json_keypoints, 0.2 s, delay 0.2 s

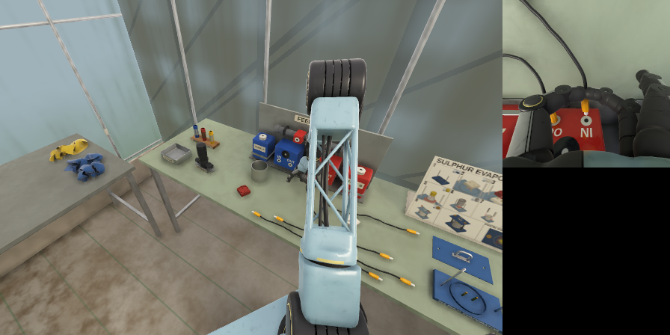R 631 -410 911, 5 -8 -100, 85 52 0, 0, tips 0 -12 157, 30 95 176, 0 6 160, -30 94 176. Base. Head -23 41. Camera 18 170 1704, 70 -30 -65, -39 -92 0
{"arm": {"points": [625.2, -401.2, 1030.5, 622.9, -415.6, 910.9, 640.0, -405.2, 911.0], "thumb": [0.0, -12.3, 157.5], "index": [30.3, 95.0, 175.9], "middle": [0.0, 5.7, 160.3], "ring": [-30.3, 94.3, 176.2]}, "base": [0.0, 0.0, 0.000], "head": [-0.403, 0.713]}

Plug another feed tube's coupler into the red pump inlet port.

{"arm": {"points": [629.9, -410.0, 1030.3, 627.9, -425.0, 910.9, 644.9, -414.4, 910.9], "thumb": [0.0, 2.1, 148.0], "index": [30.3, 87.3, 179.0], "middle": [0.0, -19.3, 142.8], "ring": [-30.3, 86.7, 179.3]}}
